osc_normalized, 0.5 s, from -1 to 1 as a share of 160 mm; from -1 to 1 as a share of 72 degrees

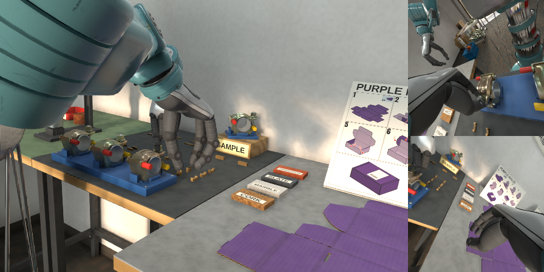R 397 -180 147, 0 0 -100, 98 18 1, 16, tips 15 31 124, 21 62 125, 4 63 125. L 434 94 95, 0 0 -100, 37 93 0, 4, tips 16 -34 124, 16 -60 125, 7 -45 63. Base. Camera 181 -684 335, 42 87 -25, 90 -42 6

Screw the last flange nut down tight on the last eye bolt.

[0.000, 0.000, 0.000, 0.000, 0.000, 0.000, 0.65, 0.000, 0.000, 0.000, 0.000, 0.000, 0.000, 0.000, 0.000, 0.000, -0.012, -0.012, 0.003, -0.005, 0.003, 0.372, 1.00, 0.000, 0.000, 0.000, 0.001, 0.009, -0.007, 0.000, 0.000, 0.000, 0.000, 0.000, 0.000]
